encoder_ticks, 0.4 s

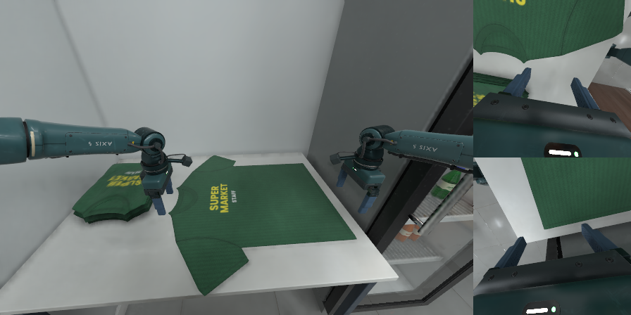R joints 106 55 -120 75 -76 76 -73, 524 -405 973, 0 0 -100, 100 0 0, 110. L joints 109 29 -126 81 -68 68 -48, 539 193 974, 0 0 -100, -100 0 0, 80. Torso joints 431. Base. Head -4 31. Camera 120 -6 1381, 85 -5 -52, -6 -100 0
3254,2669,678,2907,1182,2913,1215,110,3291,2382,617,2969,1274,2825,1502,80,431,0,0,2048,2007,2406

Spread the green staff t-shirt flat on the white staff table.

3256,2670,677,2910,1181,2913,1217,110,3292,2383,616,2972,1273,2824,1503,80,431,23,-17,2049,2007,2405
